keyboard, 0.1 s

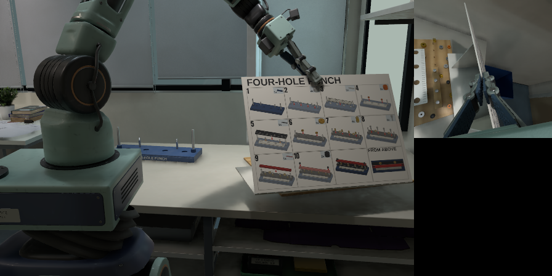R 281 102 1014, 62 72 -31, 15 -50 -86, 3. Base. Camera 439, -1 25 97, 100 2 0

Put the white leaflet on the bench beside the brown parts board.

> d20 f1 s6 q1 x3
